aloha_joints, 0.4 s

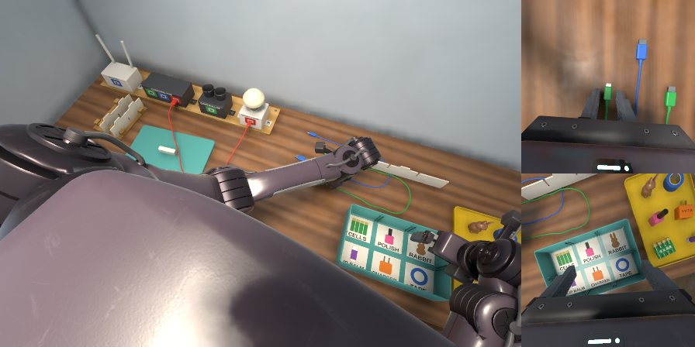R joints -16 -2 2 126 -1 -89 -2, 425 -231 168, 34 0 -94, 0 -100 0, 110. L joints 28 -3 -39 54 8 -93 124, 520 92 19, -5 35 -94, 99 14 0, 27. Torso joints 795. Base. Head 34 62. Camera 108 35 747, 39 27 -88, 56 -83 0
[0.494, -0.046, -0.679, 0.951, 0.144, -1.615, 2.164, 0.24, -0.286, -0.029, 0.034, 2.201, -0.018, -1.559, -0.029, 1.00, 0.795, 0.000, 0.000, 0.000, 0.599, 1.079]

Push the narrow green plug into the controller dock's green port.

[0.497, -0.053, -0.670, 0.926, 0.143, -1.594, 2.160, 0.24, -0.284, -0.029, 0.034, 2.199, -0.018, -1.560, -0.029, 1.00, 0.795, 0.000, 0.000, 0.000, 0.597, 1.079]
